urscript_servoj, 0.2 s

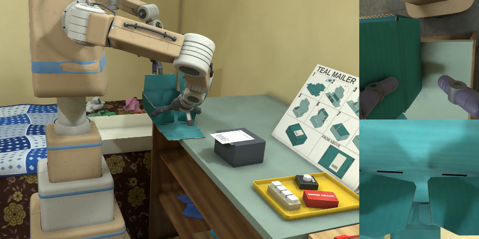R joints 82 36 -117 99 -13 12 -27, 378 -45 861, 2 79 -61, -100 2 0, 126, tips 0 -92 135, 0 90 136. L joints 104 49 -113 105 -52 20 58, 389 217 923, -2 -45 -89, 4 89 -45, 47, tips 0 31 146, 0 -33 147. Torso joints 500. Base. Camera -111 -1331 1336, 35 87 -34, 94 -35 5
servoj([1.4275, 0.6204, -2.0358, 1.7318, -0.2249, 0.2119, -0.4689]) # right
rq_move(0) # right
set_thumb([0.000, -0.092, 0.135]) # right
set_index([0.000, 0.090, 0.136]) # right
servoj([1.8159, 0.8488, -1.9757, 1.8358, -0.9068, 0.3451, 1.0083]) # left
rq_move(160) # left
set_thumb([0.000, 0.031, 0.146]) # left
set_index([0.000, -0.033, 0.147]) # left
set_torso([0.500])
set_base([0.000, 0.000, 0.0000])

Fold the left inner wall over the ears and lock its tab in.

servoj([1.4278, 0.6234, -2.0373, 1.7330, -0.2249, 0.2132, -0.4729]) # right
set_thumb([0.000, -0.083, 0.140]) # right
set_index([0.000, 0.075, 0.143]) # right
servoj([1.8138, 0.8428, -1.9741, 1.8328, -0.9059, 0.3447, 1.0111]) # left
rq_move(164) # left
set_thumb([0.000, 0.030, 0.146]) # left
set_index([0.000, -0.030, 0.147]) # left
set_base([0.000, 0.000, -0.0001])
